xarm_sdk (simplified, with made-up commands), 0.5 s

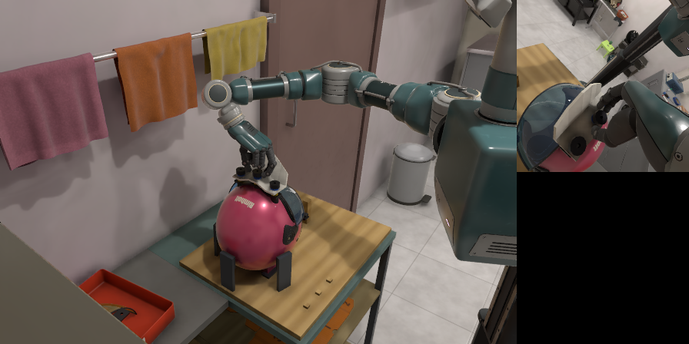R 487 -300 1098, 1 1 -100, -97 25 0, 32, tips 15 23 124, 24 70 125, 6 71 125, -10 40 66, -21 39 59. Base. Camera 330 646 1639, 14 -86 -50, -99 -16 0
arm.set_servo_cartesian([486.5, -299.7, 1097.9, -179.8, 0.4, -104.5])
arm.set_gripper_position(285)
arm.move_thumb(15.3, 23.3, 124.0)
arm.move_index(23.7, 70.0, 125.4)
arm.move_middle(6.0, 70.9, 125.4)
arm.move_ring(-10.1, 40.2, 65.8)
arm.move_little(-21.2, 39.4, 59.2)
base.move(0.0, 0.0, 0.0)

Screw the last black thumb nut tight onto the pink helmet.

arm.set_servo_cartesian([486.8, -299.9, 1096.5, -179.6, 0.3, -105.7])
arm.set_gripper_position(203)
arm.move_thumb(15.3, 27.3, 124.0)
arm.move_index(23.7, 65.0, 125.4)
arm.move_middle(6.0, 65.9, 124.6)
arm.move_little(-20.9, 39.5, 59.3)
base.move(0.1, 0.0, 0.0)
